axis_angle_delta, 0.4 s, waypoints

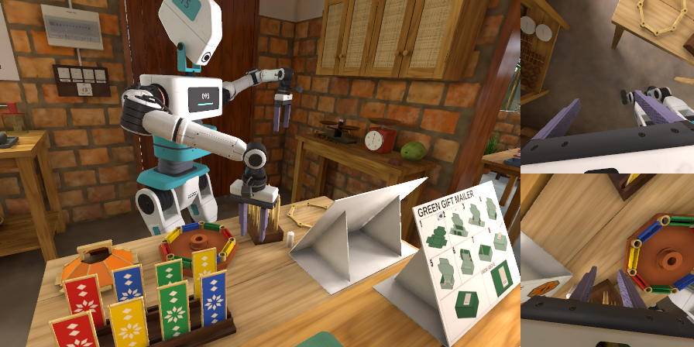R 541 -289 87, -2 9 -100, -100 -9 1, 50. L 350 375 300, 0 0 -100, 0 -100 0, 128. Base. Camera 837 -899 538, -40 85 -35, 90 44 6

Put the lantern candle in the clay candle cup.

right position: 8.5 11.6 -1.6; rotation: -0.36 -0.11 0.93 14.9
left position: 0.0 0.0 0.0; rotation: -0.98 0.18 0.06 0.1
base: 0.0 0.0 0.0
